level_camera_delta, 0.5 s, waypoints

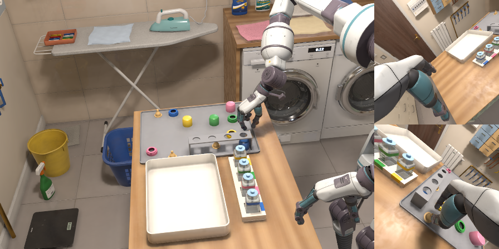R 208 1197 1555, 0 100 1, -97 0 -22, 8, tips 22 38 153, 24 78 154, 9 54 93. L 324 916 772, 0 100 -1, 99 0 -13, 119, tips 21 14 152, 30 -130 154, 6 -130 154. Base. Camera 1268, -4 60 80, 100 6 0

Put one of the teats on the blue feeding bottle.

R501515501499499500502t500499500i500501500m500500500 L500500500 B500500500
